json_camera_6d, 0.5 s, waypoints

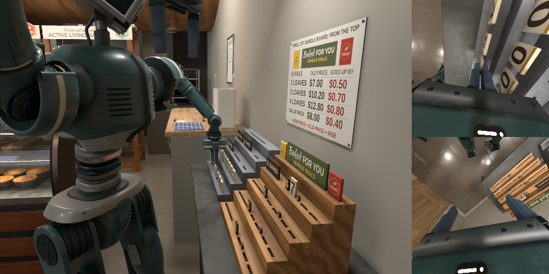R -52 -168 508, 0 98 22, 42 -20 89, 110. L 43 127 1331, 1 98 21, 100 -3 9, 5. Base. Camera 1288, 0 -98 -22
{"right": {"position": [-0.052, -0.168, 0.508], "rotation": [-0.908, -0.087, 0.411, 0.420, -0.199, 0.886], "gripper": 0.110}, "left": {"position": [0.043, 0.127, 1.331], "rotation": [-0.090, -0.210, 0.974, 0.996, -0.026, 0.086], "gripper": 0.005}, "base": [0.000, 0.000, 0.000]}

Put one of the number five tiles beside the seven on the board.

{"right": {"position": [-0.052, -0.168, 0.508], "rotation": [-0.908, -0.087, 0.411, 0.420, -0.199, 0.886], "gripper": 0.110}, "left": {"position": [0.043, 0.113, 1.328], "rotation": [-0.089, -0.210, 0.974, 0.996, -0.026, 0.086], "gripper": 0.000}, "base": [0.000, 0.000, 0.000]}
